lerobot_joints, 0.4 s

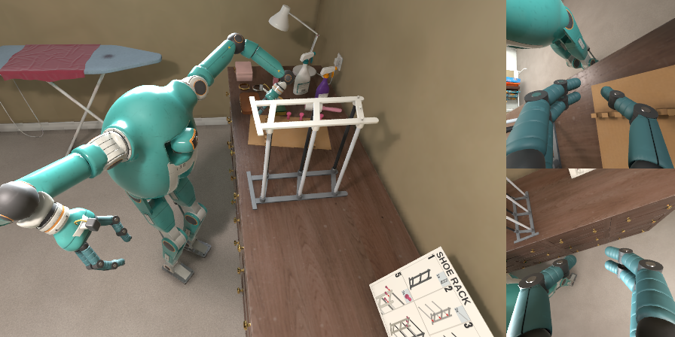R joints -28 99 78 85 117 -98 80, 363 -512 448, 49 31 -81, 35 -93 -13, 42, tips 0 -30 146, 12 29 146, -12 29 146. L joints 43 110 -64 89 -38 93 75, 229 495 150, -38 -56 -73, -18 82 -54, 29, tips 0 24 145, 12 -22 147, -12 -23 147. Torso joints 470. Base. Camera 777 -698 1105, -29 63 -72, 89 46 4
{"right_j1.pos": -28.4, "right_j2.pos": 98.8, "right_j3.pos": 78.3, "right_j4.pos": 85.4, "right_j5.pos": 117.3, "right_j6.pos": -97.6, "right_j7.pos": 79.6, "right_grip.pos": 33, "right_thumb_x.pos": 0.0, "right_thumb_y.pos": -30.0, "right_thumb_z.pos": 145.7, "right_index_x.pos": 11.5, "right_index_y.pos": 28.8, "right_index_z.pos": 146.4, "right_middle_x.pos": -11.5, "right_middle_y.pos": 29.0, "right_middle_z.pos": 146.4, "left_j1.pos": 42.7, "left_j2.pos": 110.3, "left_j3.pos": -63.9, "left_j4.pos": 89.1, "left_j5.pos": -38.0, "left_j6.pos": 93.0, "left_j7.pos": 75.0, "left_grip.pos": 23, "left_thumb_x.pos": 0.0, "left_thumb_y.pos": 23.8, "left_thumb_z.pos": 145.4, "left_index_x.pos": 11.5, "left_index_y.pos": -22.3, "left_index_z.pos": 146.9, "left_middle_x.pos": -11.5, "left_middle_y.pos": -22.5, "left_middle_z.pos": 146.8, "t1.pos": 470.0, "forward.pos": 0.0, "left.pos": 0.0, "turn_left.pos": 0.0}

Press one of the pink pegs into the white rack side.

{"right_j1.pos": -28.4, "right_j2.pos": 98.8, "right_j3.pos": 78.3, "right_j4.pos": 85.4, "right_j5.pos": 117.3, "right_j6.pos": -97.6, "right_j7.pos": 79.6, "right_grip.pos": 33, "right_thumb_x.pos": 0.0, "right_thumb_y.pos": -30.3, "right_thumb_z.pos": 145.6, "right_index_x.pos": 11.5, "right_index_y.pos": 29.1, "right_index_z.pos": 146.4, "right_middle_x.pos": -11.5, "right_middle_y.pos": 28.9, "right_middle_z.pos": 146.4, "left_j1.pos": 43.5, "left_j2.pos": 110.2, "left_j3.pos": -61.6, "left_j4.pos": 94.6, "left_j5.pos": -49.0, "left_j6.pos": 88.7, "left_j7.pos": 67.7, "left_grip.pos": 23, "left_thumb_x.pos": 0.0, "left_thumb_y.pos": 24.1, "left_thumb_z.pos": 145.5, "left_index_x.pos": 11.5, "left_index_y.pos": -22.6, "left_index_z.pos": 147.0, "left_middle_x.pos": -11.5, "left_middle_y.pos": -22.9, "left_middle_z.pos": 146.8, "t1.pos": 470.0, "forward.pos": 0.0, "left.pos": 0.0, "turn_left.pos": 0.0}
